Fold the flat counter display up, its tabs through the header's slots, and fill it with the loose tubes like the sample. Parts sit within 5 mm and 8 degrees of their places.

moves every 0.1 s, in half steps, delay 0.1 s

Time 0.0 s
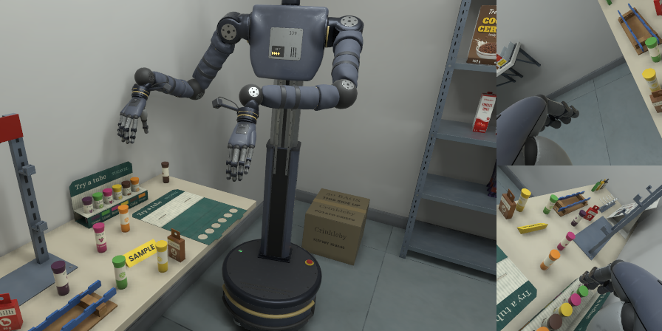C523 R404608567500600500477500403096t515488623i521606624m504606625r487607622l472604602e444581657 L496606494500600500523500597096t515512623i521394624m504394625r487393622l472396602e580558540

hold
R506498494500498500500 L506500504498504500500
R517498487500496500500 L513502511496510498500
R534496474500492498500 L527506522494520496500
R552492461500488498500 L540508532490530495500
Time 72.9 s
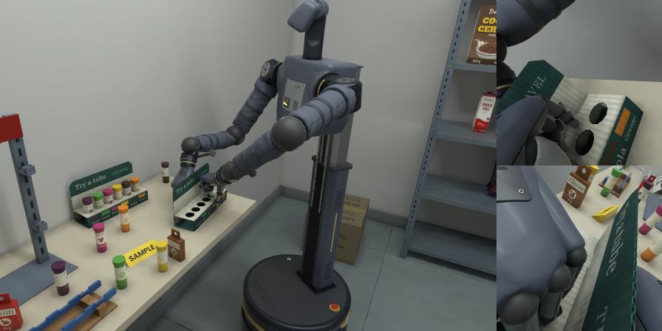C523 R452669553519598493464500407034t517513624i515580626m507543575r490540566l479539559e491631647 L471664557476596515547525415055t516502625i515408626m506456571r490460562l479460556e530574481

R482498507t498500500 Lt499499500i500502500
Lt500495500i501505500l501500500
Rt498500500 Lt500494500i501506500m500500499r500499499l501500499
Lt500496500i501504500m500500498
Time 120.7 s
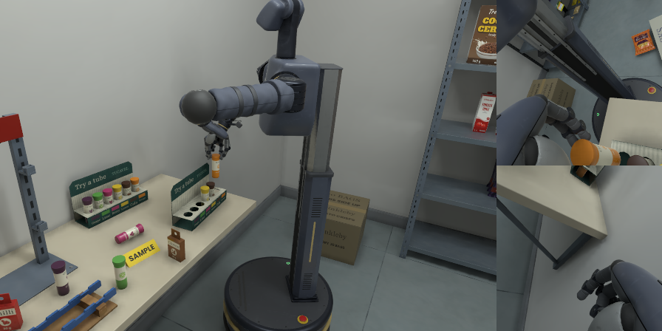C523 R466665665500600500421500439034t515513624i515580625m507543575r490540566l479539559e552600718 L475627569489599503405491469026t515476624i524436626m506434625r490457556l478458551e470560489

L500548504
L500536502
L500522500
L500510500
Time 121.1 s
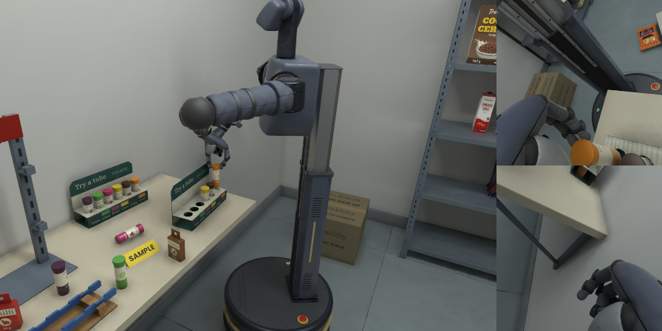C523 R466665665500600500421500439034t515513624i515580625m507543575r490540566l479539559e552600718 L475637570489599503406491467026t515476624i524436626m506434625r490457556l478458551e469565490

hold
hold
L500502500
L500506498
L500512498500502498500
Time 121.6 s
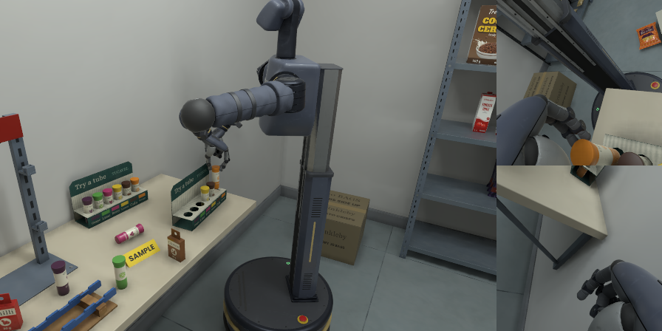C523 R466665665500600500421500439034t515513624i515580625m507543575r490540566l479539559e552600718 L475639570489599503406491467026t515476624i524436626m506434625r490457556l478458551e469566490

L500514500
L500518500
L500520500
L500524500
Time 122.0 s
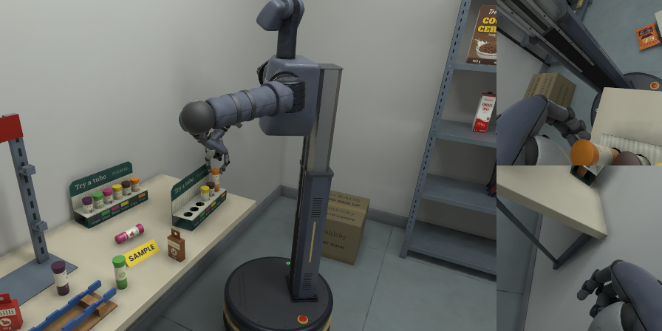C523 R466665665500600500421500439034t515513624i515580625m507543575r490540566l479539559e552600718 L475642570490599503406492467026t515476624i524436626m506434625r490457556l478458551e469568491

L500528500t502488498i498508498
L502532500
L500532500
L500528500
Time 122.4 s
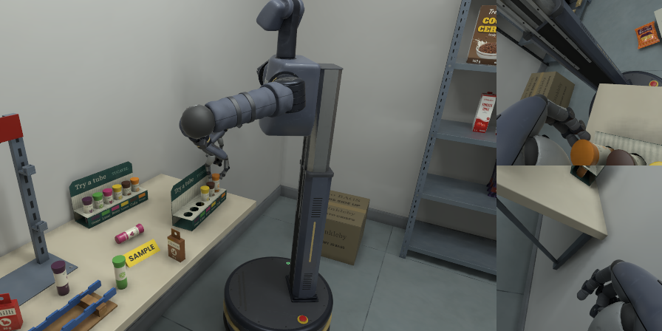C523 R466665665500600500421500439034t515513624i515580625m507543575r490540566l479539559e552600718 L475648570490599503406492467027t515477624i524436626m506435625r490457556l478458551e468571492

L500520500
hold
L500504498
hold
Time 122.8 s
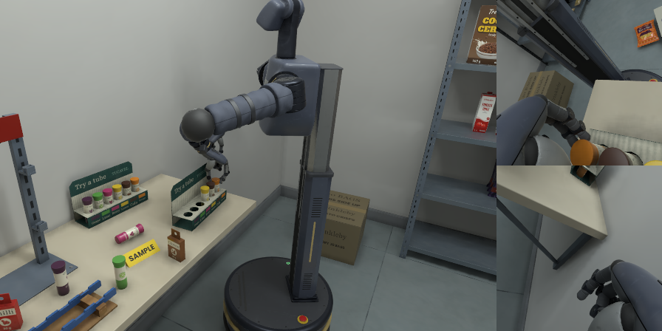C523 R466665665500600500421500439034t515513624i515580625m507543575r490540566l479539559e552600718 L475652570490599504406492467026t515477625i523436626m506435625r490457556l478458551e468573492

hold
Lt501490498i499505498m500503499
L498502500t500497500i500502500m500501500
L498500500t500501500i500499500m500499500
L500496498t500502500i500498500m500498500
L500490498t500503500i500497500m500497500
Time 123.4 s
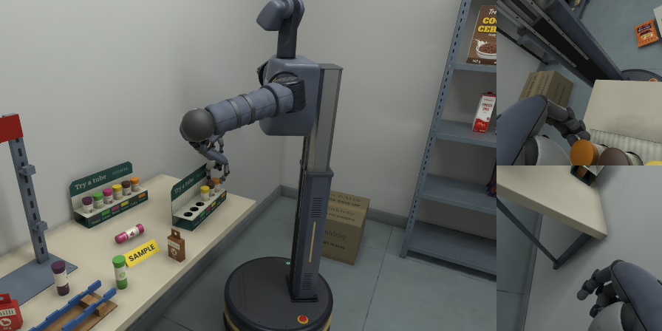C523 R466665665500600500421500439034t515513624i515580625m507543575r490540566l479539559e552600718 L475652570490599503406492468028t515478625i524435626m506434625r490457556l478458551e468573492

L502482498t500504500i500496500m500496500
L506470496t500510500i500486500m500488500r500502503l500502504
L511458491t500507500m500489500r500501503l500501503
L507446482496506498500m500492500r500502506l501502505
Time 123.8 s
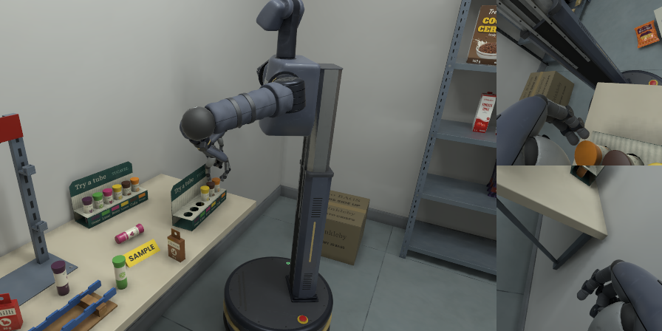C523 R466665665500600500421500439034t515513624i515580625m507543575r490540566l479539559e552600718 L476648570490599504406492467040t515483625i524428626m506428625r490457557l478459551e469571491

L495438474492512496500r500501503
L476438463488516495500t500499500l500500502e496452502
L459444454484520493500r500500502l500500502
L443458447482524493500
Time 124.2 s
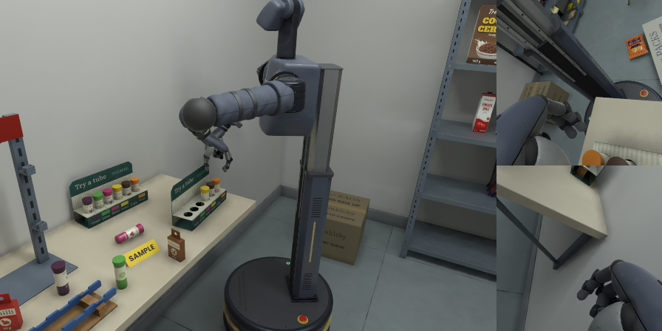C523 R466665665500600500421500439034t515513624i515580625m507543575r490540566l479539559e552600718 L475635564492600499403492475053t515487625i524420626m506420625r490459562l478461556e470563489

L433474440480526495500r500500502
L428490436480526497500r500500502l500500502
L426498432480526497500
L424502432480526499500r500500502l501500501
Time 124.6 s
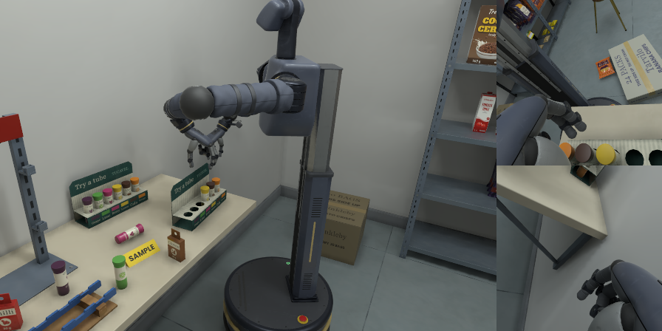C523 R466665665500600500421500439034t515513624i515580625m507543575r490540566l479539559e552600718 L461629550495599487400494495052t515486625i524420626m506420625r490459564l478461558e468557491

L424502432480526499500r500501501l501500501
L424502430478526501500
L424504430478526503500e484476529
L426504430480526503500e484470531
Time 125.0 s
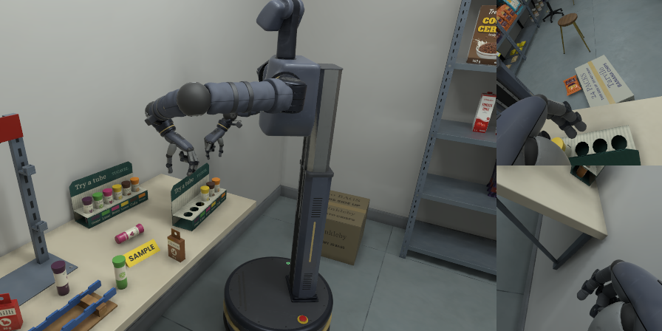C523 R466665665500600500421500439034t515513624i515580625m507543575r490540566l479539559e552600718 L444629535492596474401496515052t515486625i524419626m506420625r490460566l479461560e465556495

L426502432480528505500e486482527
L428510434480528505500e489498523
L432520436480526507500
L443540445480526507500
